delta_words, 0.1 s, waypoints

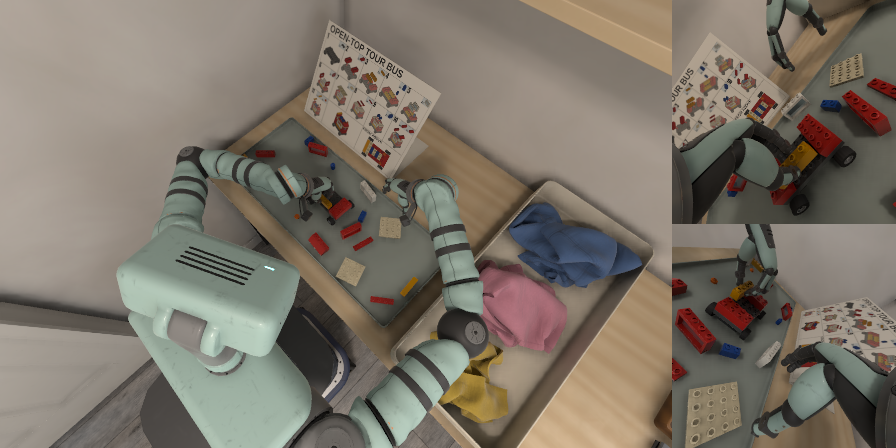R 132 799 404, 0 100 -1, -52 0 85, 74, tips 12 -4 104, 20 82 105, 6 82 105. L -74 817 429, -4 100 2, -76 -2 -65, 10, tips 13 -28 104, 20 -51 105, 6 -50 105. Base. Camera 897, -4 92 39, 100 4 0

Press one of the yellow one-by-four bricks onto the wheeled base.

R away 1 tipaway 0t500500500i500500500m500500499 L right 1 down 3 away 1 tipaway 0 close 10t502483494i499508497m499508497 B501500500
